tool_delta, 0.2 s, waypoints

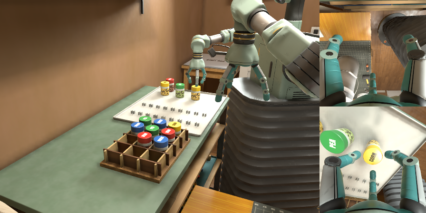R 223 479 1590, 0 100 0, 84 0 -55, 64, tips 0 -40 146, 35 20 146, -34 20 146. L 238 266 777, 0 100 0, -8 0 100, 142, tips 0 82 147, 71 -41 147, -71 -41 147. Base. Camera 594, 0 37 93, 100 0 0

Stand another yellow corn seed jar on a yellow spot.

R500501517500500500496t500503500i497498500m503498500 L500500500500500500500
